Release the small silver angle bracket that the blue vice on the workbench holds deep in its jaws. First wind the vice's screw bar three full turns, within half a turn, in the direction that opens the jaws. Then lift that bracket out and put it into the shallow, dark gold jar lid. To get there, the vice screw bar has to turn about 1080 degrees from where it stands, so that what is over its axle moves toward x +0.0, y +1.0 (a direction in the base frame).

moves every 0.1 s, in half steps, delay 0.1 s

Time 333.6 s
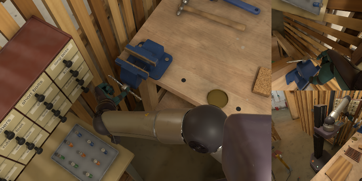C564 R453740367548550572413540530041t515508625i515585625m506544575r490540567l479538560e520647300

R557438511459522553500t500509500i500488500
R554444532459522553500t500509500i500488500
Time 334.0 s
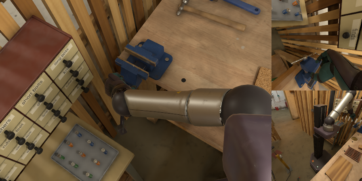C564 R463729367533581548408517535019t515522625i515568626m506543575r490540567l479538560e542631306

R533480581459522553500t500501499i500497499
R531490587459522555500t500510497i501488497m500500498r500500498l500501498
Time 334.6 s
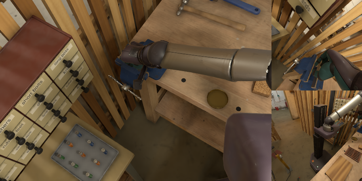C564 R469728386499599515414492550004t516532624i516559624m506544573r490540565l478539559e562638325

R513518530t499496501i499505501l501500501
Rl500500501
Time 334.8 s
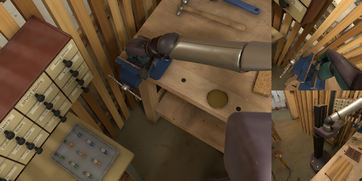C564 R471731391491599509417487554004t515532624i516559624m506544573r490540565l479539559e568644331

hold
Ri500502501
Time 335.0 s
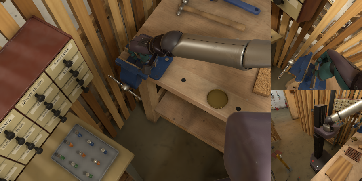C564 R472732393488599508417486555005t515532624i516561625m506544574r490540566l479539559e570646333

hold
hold
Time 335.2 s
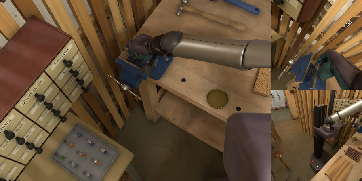C564 R472732393488599508417486555007t515531624i515562625m506544574r490540566l479539560e570646333

hold
hold
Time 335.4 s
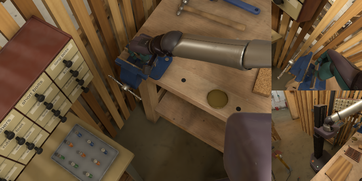C564 R472732393488599508417486555007t515531624i516563626m506544574r490540566l478539560e570646333

R500498494
hold
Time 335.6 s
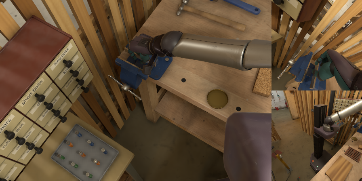C564 R472732393488599508417486555007t515531624i516563626m506544574r490540566l478539560e570646333

hold
hold
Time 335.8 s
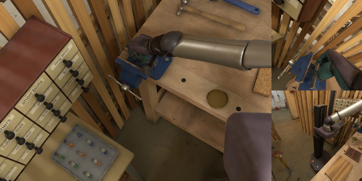C564 R472732393488599508417486555007t515531624i516563626m506544574r490540566l478539560e570646333

R500514500
R500528500
